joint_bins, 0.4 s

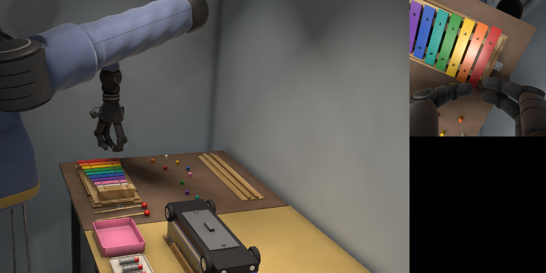R joints 104 1 -114 97 -68 12 103, 672 165 64, -2 -5 -100, 14 99 -5, 17, tips 0 -21 158, 15 18 160, -15 19 160. Torso joints 650. Base. Camera -524 -1239 719, 74 60 -31, 65 -76 6

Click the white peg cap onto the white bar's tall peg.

135 129 111 111 145 137 27 26 128 127 129 128 129 129 128 129 129 127 128 128 128
